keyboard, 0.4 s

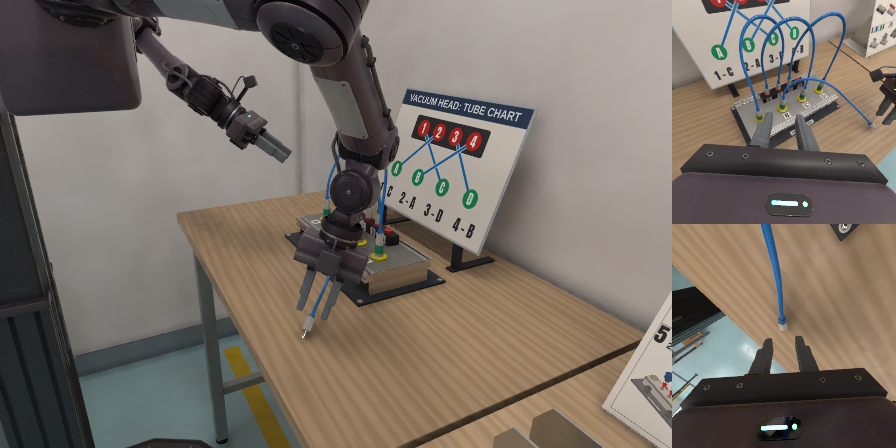R -35 417 676, -32 94 -10, 94 30 -19, 32. L -116 245 1033, 81 58 -11, -13 0 -99, 32. Base. Camera 478, 0 37 93, 100 0 0

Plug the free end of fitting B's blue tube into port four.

R> a7 f30 w13
